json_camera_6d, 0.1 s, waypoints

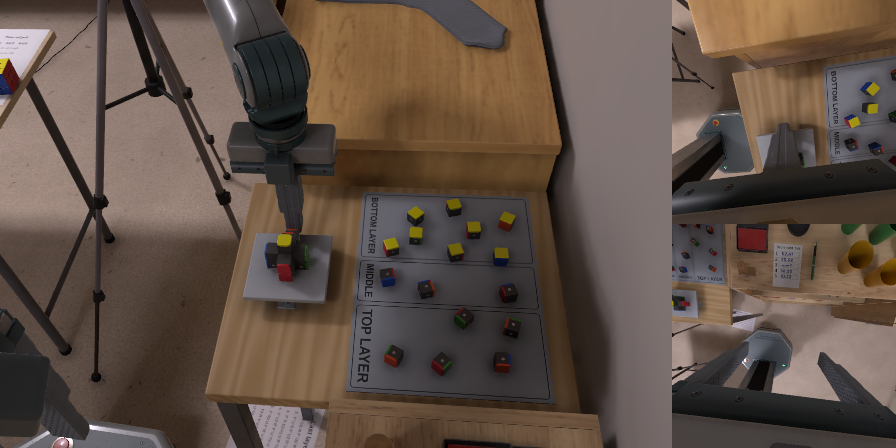R -191 186 386, 5 64 77, -17 76 -62, 128. L -59 -3 912, 5 64 77, 99 4 -9, 0. Base. Camera 1603, -5 -64 -77
{"right": {"position": [-0.191, 0.186, 0.386], "rotation": [0.985, 0.100, -0.144, -0.168, 0.764, -0.623], "gripper": 0.128}, "left": {"position": [-0.059, -0.003, 0.912], "rotation": [0.091, -0.770, 0.632, 0.995, 0.039, -0.095], "gripper": 0.000}, "base": [0.000, 0.000, 0.000]}

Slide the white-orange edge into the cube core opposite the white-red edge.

{"right": {"position": [-0.191, 0.186, 0.386], "rotation": [0.985, 0.099, -0.144, -0.168, 0.764, -0.622], "gripper": 0.128}, "left": {"position": [-0.061, 0.012, 0.898], "rotation": [0.091, -0.771, 0.630, 0.995, 0.038, -0.097], "gripper": 0.000}, "base": [0.000, 0.000, 0.000]}
